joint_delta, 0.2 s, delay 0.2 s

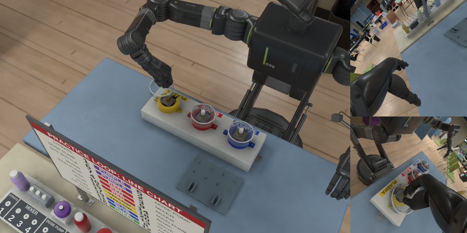R joints 108 79 -84 97 130 -98 -80, 391 -370 175, 0 -1 -100, -26 97 -1, 6, tips 16 35 125, 24 55 125, 6 59 126, -10 43 56, -22 42 51. L joints 91 83 -62 130 74 -79 47, 439 327 180, 0 0 -100, -100 0 0, 96, tips 15 12 123, 21 -106 124, 4 -106 125, -13 -107 122, -28 -104 102. Torso joints 163. Base. Camera 1130 148 1200, -50 -31 -81, -53 85 0

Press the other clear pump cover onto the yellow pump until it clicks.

R458492491546489574510494t500510497i499496499m500493497r500500500l500500500 L500500500500500501500500 B500500500
